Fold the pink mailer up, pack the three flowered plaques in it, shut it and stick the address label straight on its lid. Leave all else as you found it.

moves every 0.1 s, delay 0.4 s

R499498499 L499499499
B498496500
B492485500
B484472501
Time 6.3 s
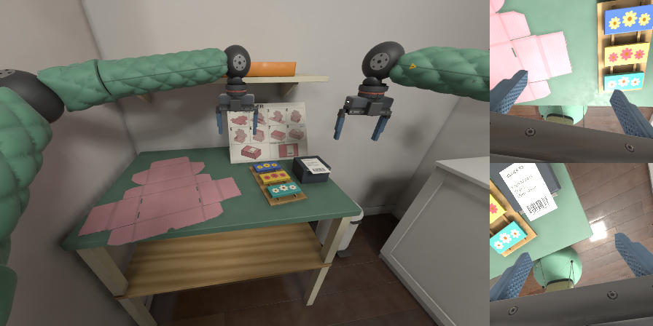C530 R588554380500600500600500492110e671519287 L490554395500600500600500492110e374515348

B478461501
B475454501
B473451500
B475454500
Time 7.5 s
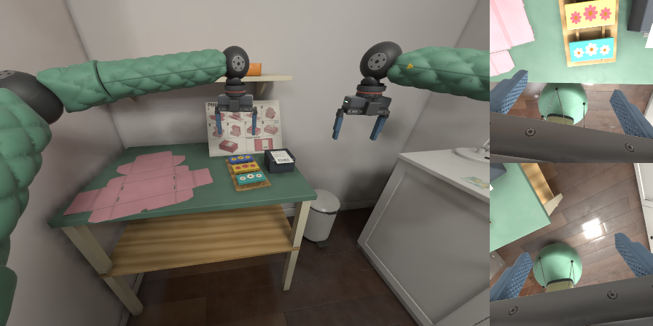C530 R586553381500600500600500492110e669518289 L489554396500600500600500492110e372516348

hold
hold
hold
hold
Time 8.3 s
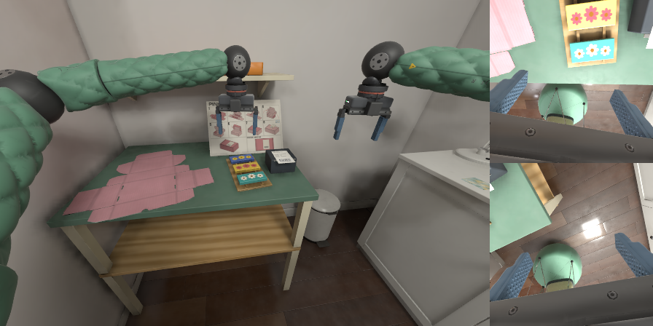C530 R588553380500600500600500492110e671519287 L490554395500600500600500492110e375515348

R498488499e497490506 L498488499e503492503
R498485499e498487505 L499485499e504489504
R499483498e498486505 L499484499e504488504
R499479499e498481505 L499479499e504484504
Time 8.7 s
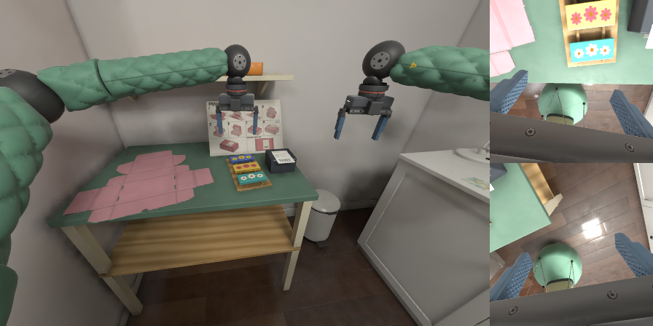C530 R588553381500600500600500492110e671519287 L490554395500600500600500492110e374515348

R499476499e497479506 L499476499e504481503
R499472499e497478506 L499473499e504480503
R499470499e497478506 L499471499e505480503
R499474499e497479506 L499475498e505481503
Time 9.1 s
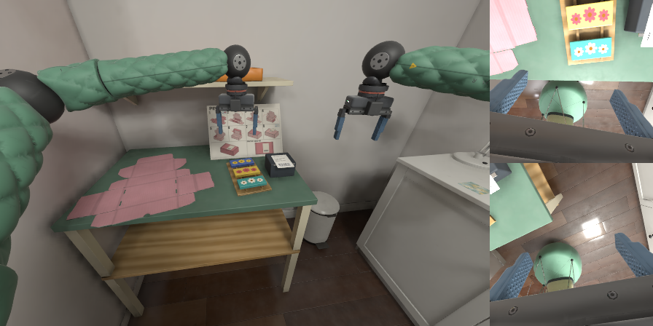C530 R588553380500600500600500492110e671520287 L490554395500600500600500492110e374516348

R499477499e497480506 L499477499e504482503
R499479499e497481506 L499479499e504484504
R499478499e497481506 L499478499e504483504
R498477499e497480506 L499478499e504482504
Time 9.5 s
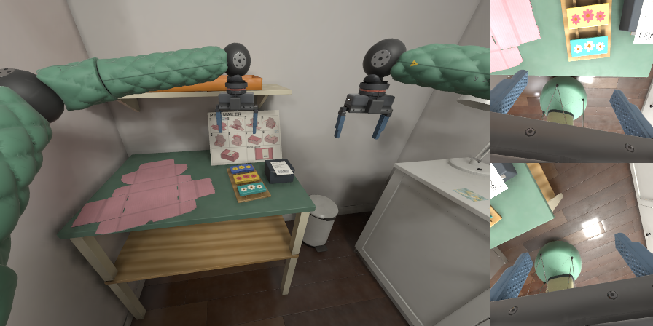C530 R588552380500600500600500492110e671519287 L490552395500600500600500492110e374516347

R498476498e497479506 L499476499e504481503
R498477498e497480506 L499477498e504483504
R499477499e497480506 L499477498e504483504
R499477499e497479506 L499478499e504482504
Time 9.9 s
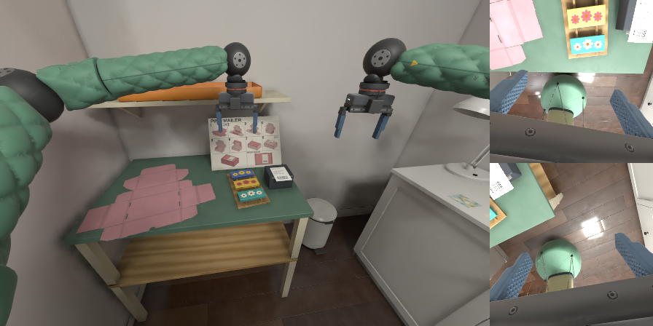C530 R588552380500600500600500492110e671519287 L490553395500600500600500492110e375516347

R499477499e497479506 L498477499e504481503
R499477499e497480506 L498477499e504482503
R499477499e497481506 L499477499e504482504
R499476498e497480506 L499477499e505482504
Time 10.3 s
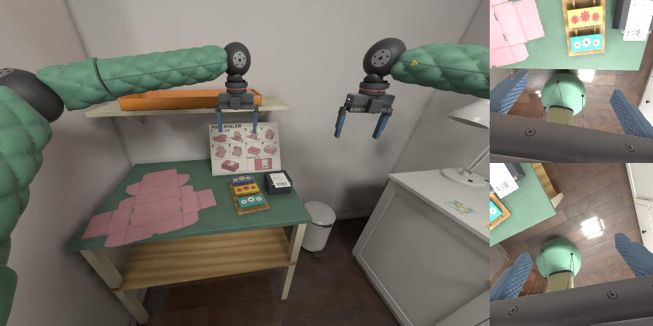C530 R587552380500600500600500492110e671518287 L490553395500600500600500492110e374515347

R499476499e497480506 L499477499e505482504
R498477499e497480507 L499477498e504483504
R498478499e497480507 L499478498e504483504
R498476499e497479506 L498477499e504481504
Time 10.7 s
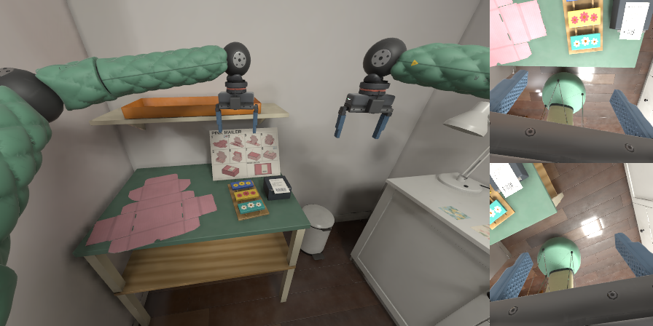C530 R588552380500600500600500492110e671519287 L490553395500600500600500492110e374516347

R499476498e497479506 L498477499e505481504
R499476498e497479506 L499476499e505481504
R499477499e497479506 L499477499e505482504
R498475499e496478507 L499476499e505481504
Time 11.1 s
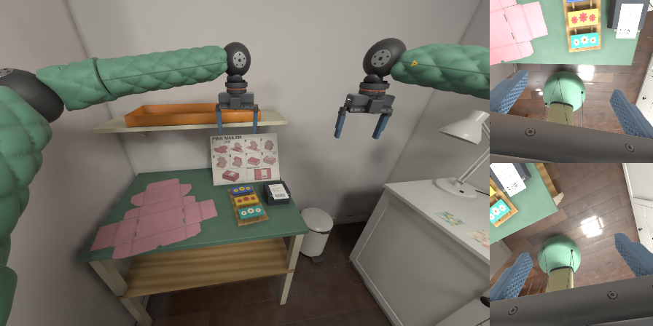C530 R587552380500600500600500492110e671519287 L490553395500600500600500492110e374516347

R498478499e497480507 L498478498e505483504
R498477499e497480507 L499477498e505482504
R499476499e497479506 L499477499e505481504
R499476498e497479506 L499477499e505481504
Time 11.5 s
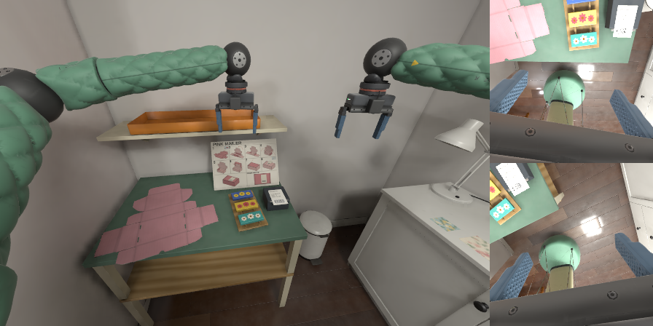C530 R588552380500600500600500492110e671519287 L490553395500600500600500492110e374516347

R499477498e497479506 L498477498e505482504
R498476498e496479507 L498476498e505482504
R498476499e496480507 L498477499e505483504
R498478499e496481507 L499478499e505483504
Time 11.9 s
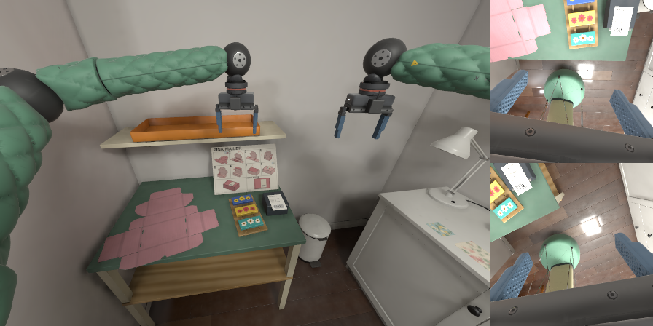C530 R588552380500600500600500492110e671518286 L490553395500600500600500492110e374515347

R499480499e497482507 L499480499e505484505
R499477499e497480507 L499477498e505483505
R499475499e496478507 L499475498e505481504
R498476498e496479507 L499476498e505481504
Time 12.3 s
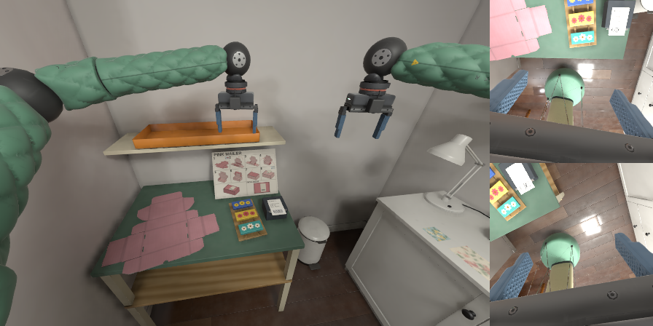C530 R587551380500600500600500492110e670519286 L490552395500600500600500492110e374516347

R498478498e497481507 L498479498e505483504
R498479498e497481507 L498480499e505483504
R499481499e497481507 L498482499e505484505
R499485499e497484507 L499485499e505487505
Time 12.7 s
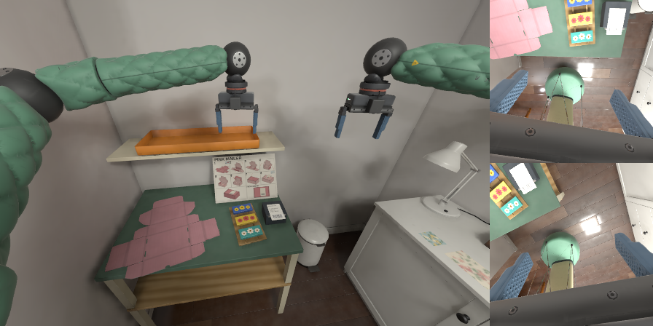C530 R587552380500600500600500492110e670519286 L490552394500600500600500492110e374516346

R499489499e497489507 L499489499e505492505
R498492498e496494507 L498493499e505497504
L498495499
hold
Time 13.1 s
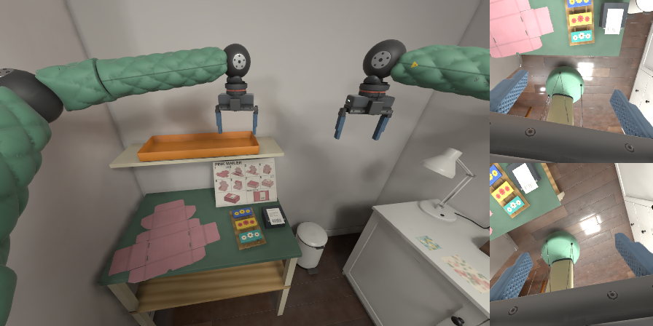C530 R588553380500600500600500492110e671520286 L490554395500600500600500492110e374516347

hold
hold
R499496499 L499496498
R499490499e496493508 L499490498e505496505
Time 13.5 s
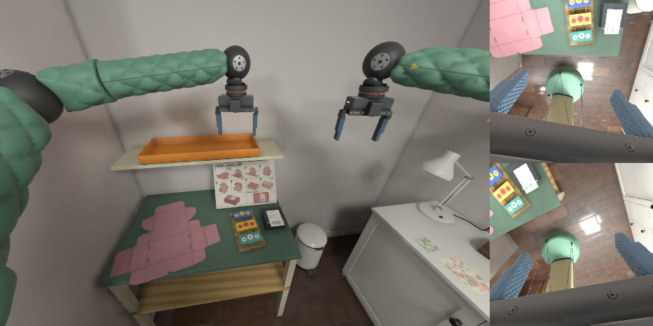C530 R587554380500600500600500492110e671519286 L490554395500600500600500492110e374515347

R498481498e496484508 L499482498e505487505
R498473498e496477508 L498474498e505480504
R498471498e496477508 L498472498e506479504
R498471498e496477508 L498471498e506479504
R498476499e496478508 L499476498e506481505
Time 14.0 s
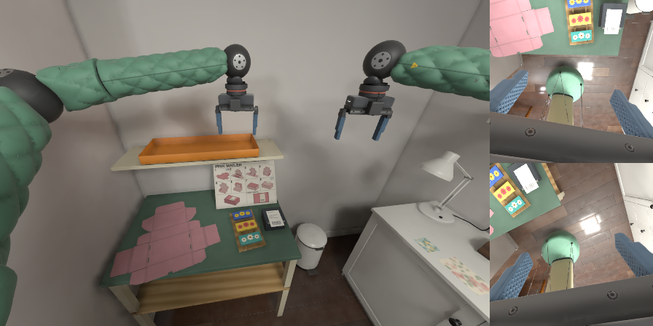C530 R587553379500600500600500492110e671519286 L490554394500600500600500492110e374515346

R499484499e497482507 L499484499e505486505
hold
hold
hold
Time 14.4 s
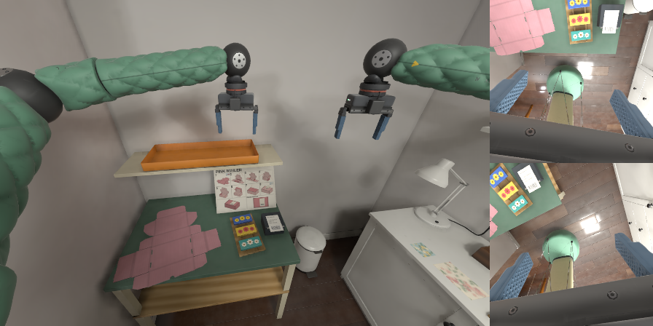C530 R587552379500600500600500492110e671520286 L490553394500600500600500492110e374516346

hold
hold
hold
hold
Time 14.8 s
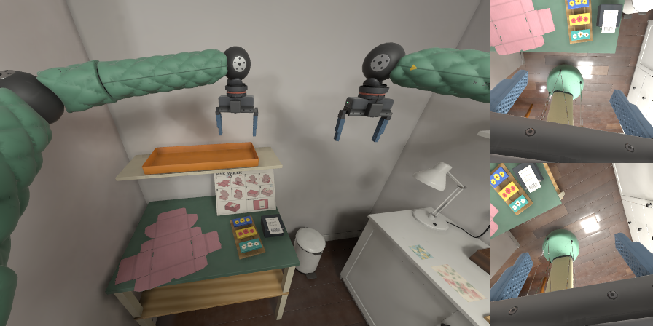C530 R588554380500600500600500492110e671519286 L490555395500600500600500492110e374516347

L499500499
L500501500500501500500
L501503501501502499500e506511507
L502504502501502499500e507513508
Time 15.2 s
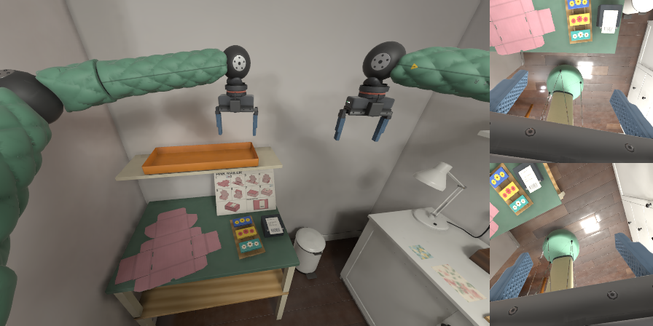C530 R587554379500600500600500492110e671519286 L490554394500600500600500492110e374515346

L502505502501502499500e508514509
L503506502501502499500e507515509
L504508502501503498500e508517510
L505509503502504498500e508520510
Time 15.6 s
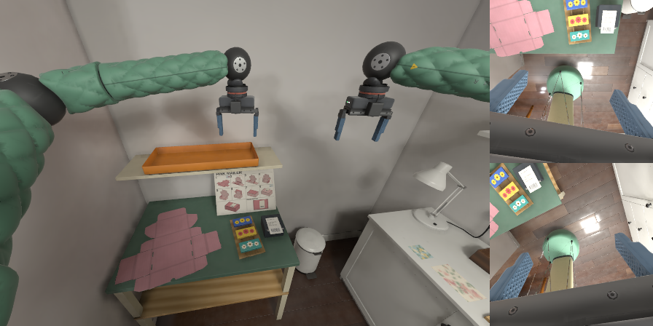C530 R587554379500600500600500492110e671519286 L491556395500600501600500491110e374517347

L506510504502504498500e509522511
L506511505502504498500e509524511
L506512505502504498500e509525511
L506514505502504497500e508527510
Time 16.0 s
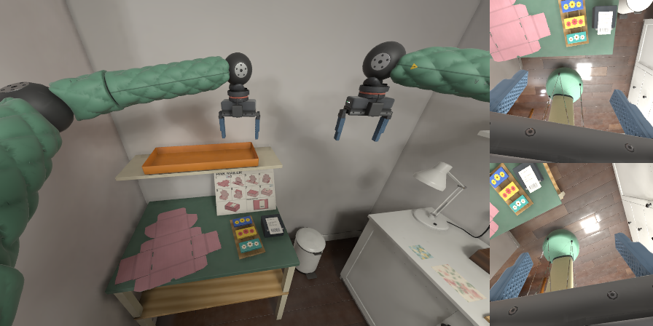C530 R587554379500600500600500492110e671519286 L493559397502600502599498487110e375522349

L507514505502504497500e509528510
L508515506503505497500e509531510
L508515507503505497500e510533510
L507516507503505496500e510533509
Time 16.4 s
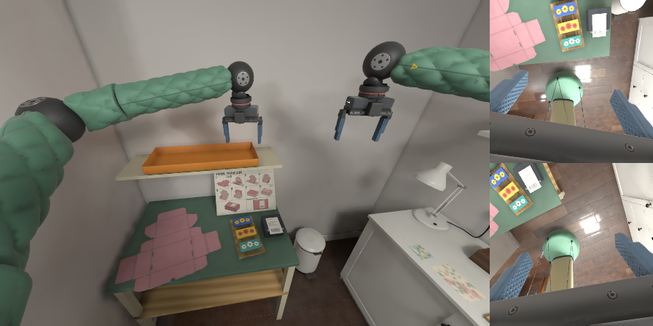C530 R587554379500600500600500492110e671519286 L496565399505600504598496481110e376530352

L507518507503505496500e509536508
L507518507504504496500e509537507
L506519507504504496500e509539506
L506520508503504496500e510541505
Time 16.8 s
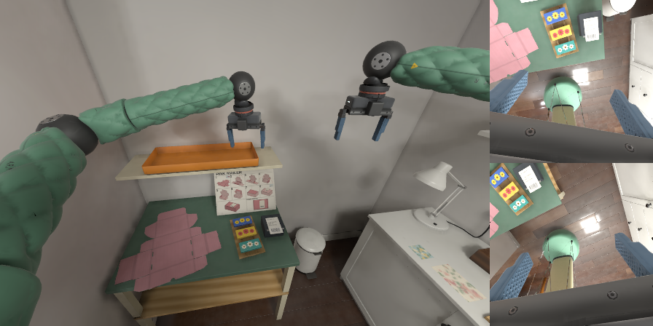C530 R587553379500600500600500492110e671519286 L500571402510599507596492474110e378541355

L505521509503504496500e511543504
L505521509504504496500e510544502
L504521508504504496500e509543500
L502524508504503496500e510544499
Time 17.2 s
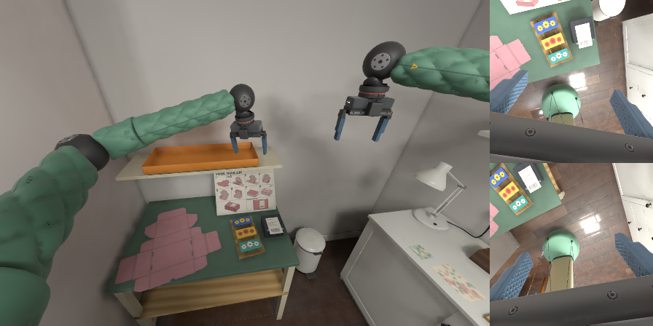C530 R587554379500600500600500492110e671519286 L503580406516598511594488467110e379555357

L501522509504502496500e508542497
L500523510505502496500e508544495
L498524510505502496500e509546493
L496525509504501496500e508545491
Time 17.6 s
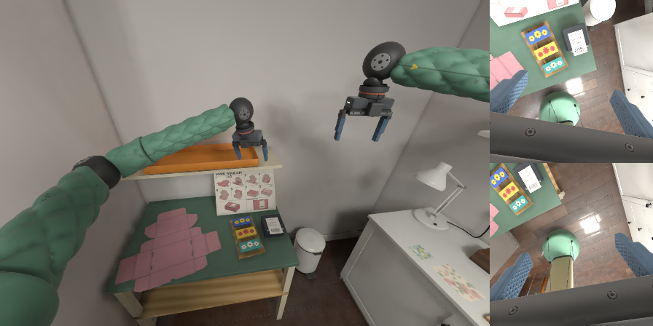C530 R587554379500600500600500492110e671519285 L506590410522596514591485461110e381572357

L495527509504501497500e509545490
L493526509504500497500e509542489
L491528509504500497500e508544486
L489528509505499498500e508543484
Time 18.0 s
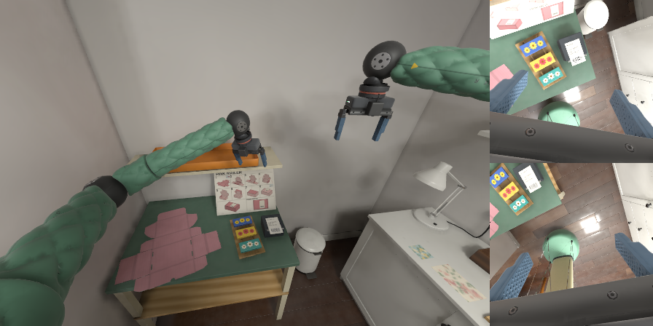C530 R587553379500600500600500492110e671519285 L506600415528594520589482458110e383590354

L487530508504499498500e508543483
L486529507504499498500e508540482
L484530507504498499500e508539481
L482530506504497500500e508538480
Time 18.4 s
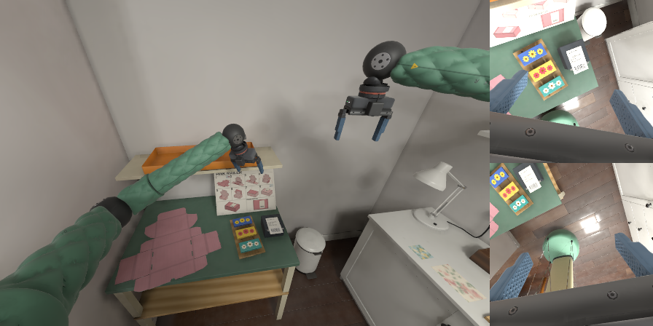C530 R587554379500600500600500492110e671519285 L502614420532591525588481456110e384612346

L480532505503497500500e508537478
L479532504503497500500e507535477
L477533503503497501500e506533477
L476533502503497501500e506531477
